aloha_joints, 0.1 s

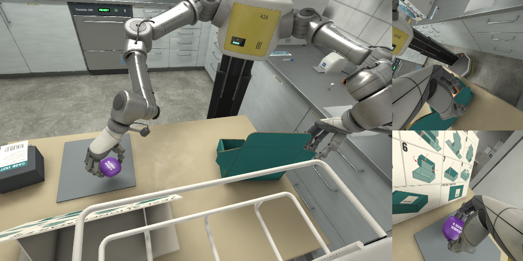R joints 68 50 -79 66 50 -60 81, 838 -409 76, 1 0 -100, 81 -59 0, 56, tips 12 13 134, 25 85 135, 7 86 136, -11 84 131. L joints 78 50 -60 77 108 -103 -137, 704 245 206, 34 -20 -92, 94 6 33, 34, tips 14 -26 134, 25 -76 136, 7 -76 135, -11 -77 131. Torso joints 807. Base. Camera 1180 -130 686, -70 -3 -72, -16 98 12
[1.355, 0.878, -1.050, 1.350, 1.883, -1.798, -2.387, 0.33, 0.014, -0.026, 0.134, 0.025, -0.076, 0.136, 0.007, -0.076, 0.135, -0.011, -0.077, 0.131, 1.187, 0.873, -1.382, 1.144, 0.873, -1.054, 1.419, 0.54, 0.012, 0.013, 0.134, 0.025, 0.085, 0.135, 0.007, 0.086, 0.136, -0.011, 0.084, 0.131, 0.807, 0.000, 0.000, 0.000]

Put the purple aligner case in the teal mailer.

[1.355, 0.877, -1.050, 1.348, 1.883, -1.798, -2.388, 0.33, 0.014, -0.025, 0.134, 0.025, -0.076, 0.136, 0.007, -0.076, 0.135, -0.011, -0.077, 0.131, 1.228, 0.935, -1.349, 1.309, 0.893, -1.127, 1.381, 0.40, 0.012, 0.032, 0.132, 0.024, 0.075, 0.134, 0.006, 0.079, 0.134, -0.011, 0.081, 0.131, 0.807, 0.000, 0.000, 0.000]
